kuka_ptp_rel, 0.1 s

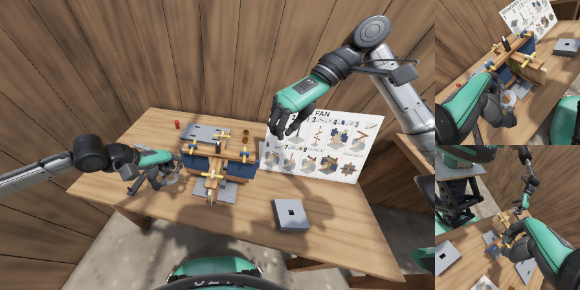R joints 55 51 -26 108 107 -105 -51, 398 -199 336, 0 0 -100, -23 97 0, 11, tips 15 34 124, 24 60 125, 7 60 125, -10 40 66, -21 39 60. L joints 45 73 -55 133 71 -50 23, 367 123 183, -15 -18 -97, -78 62 0, 26, tips 16 -19 107, 17 -75 108, 7 -45 63, -10 -43 56, -22 -42 51. Torso joints 277. Base. Head -3 41. Camera 123 -5 591, 68 -4 -73, -6 -100 1

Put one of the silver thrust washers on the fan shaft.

R: GRIP(11.4)
L: PTP_REL {A1 2.55, A2 -3.45, A3 0.96, A4 0.52, A5 -1.91, A6 -4.64, A7 5.88}
L: GRIP(10.9)
L: SET_index({index_x -0.3, index_y -0.9, index_z 0.7})
